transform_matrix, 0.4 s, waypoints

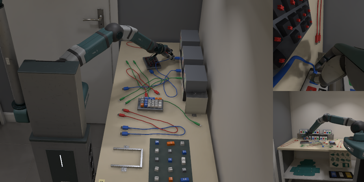R 653 -557 37, 6 -74 -67, 100 2 7, 9, tips 15 30 124, 15 63 126, 6 44 74. Base. Camera -1252 -421 1184, 80 4 -60, 5 -100 0
matrix: 0.036 0.998 0.061 0.653 0.671 0.021 -0.741 -0.557 -0.740 0.067 -0.669 0.037; gripper: 0.009; thumb: 0.015 0.030 0.124; index: 0.015 0.063 0.126; middle: 0.006 0.044 0.074
base: 0.000 0.000 0.000

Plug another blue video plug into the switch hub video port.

matrix: 0.035 0.997 0.063 0.652 0.672 0.023 -0.740 -0.561 -0.740 0.068 -0.669 0.037; gripper: 0.000; thumb: 0.016 0.036 0.124; index: 0.017 0.056 0.126; middle: 0.006 0.043 0.074
